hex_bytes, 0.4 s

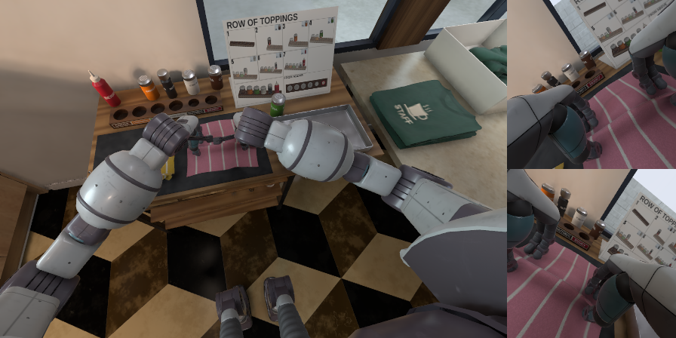R -37 636 434, 0 100 1, -14 -1 99, 23, tips 21 32 154, 34 76 155, 9 75 155. L -209 637 419, 0 100 1, 14 1 -99, 30, tips 21 -23 153, 33 -74 154, 9 -74 154. Base. Camera 1421, 0 90 44, 100 0 0

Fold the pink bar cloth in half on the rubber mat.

800800800800800800FFF80C8957C47F278F7D98007897D2800800800800800800FFF8097777E47F985E7EC80085A7EE800800800
